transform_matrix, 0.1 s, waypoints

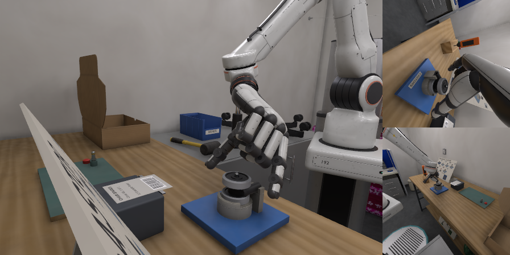R 568 -197 99, 54 -21 -82, 36 93 0, 100, tips 21 -16 175, 22 148 176, 9 62 105, -14 57 94, -30 55 84. Base. Camera 1014 -46 291, -84 -51 -21, -52 85 3
matrix: -0.765 0.358 0.535 0.568 0.292 0.934 -0.207 -0.197 -0.574 -0.002 -0.819 0.099; gripper: 0.100; thumb: 0.021 -0.016 0.175; index: 0.022 0.148 0.176; middle: 0.009 0.062 0.105; ring: -0.014 0.057 0.094; little: -0.030 0.055 0.084
base: 0.000 0.000 0.000

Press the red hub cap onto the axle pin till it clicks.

matrix: -0.764 0.369 0.530 0.568 0.296 0.930 -0.220 -0.197 -0.574 -0.011 -0.819 0.103; gripper: 0.079; thumb: 0.021 -0.001 0.177; index: 0.022 0.131 0.178; ring: -0.014 0.057 0.093; little: -0.031 0.056 0.085
